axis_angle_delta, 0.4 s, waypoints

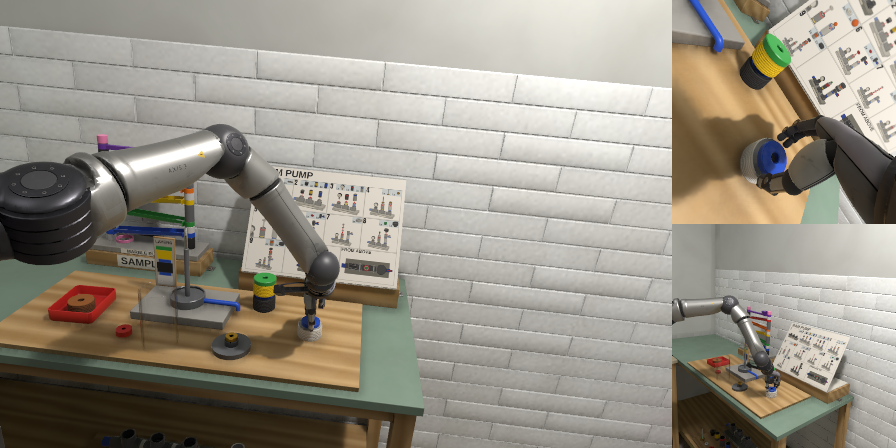R 287 -607 56, -1 -2 -100, 94 -34 0, 49, tips 13 8 105, 20 70 105, 6 70 106, -8 35 50. Base. Camera -521 -266 611, 85 -40 -34, -40 -91 9

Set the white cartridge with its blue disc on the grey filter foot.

position: 0.0 0.0 1.7; rotation: 0.53 -0.23 -0.82 3.7; gripper: 6.3; thumb: 0.0 -0.8 0.0; index: 0.0 0.9 0.0; middle: -0.1 1.0 0.0; ring: 0.0 -0.1 0.5
base: 0.0 0.0 0.0
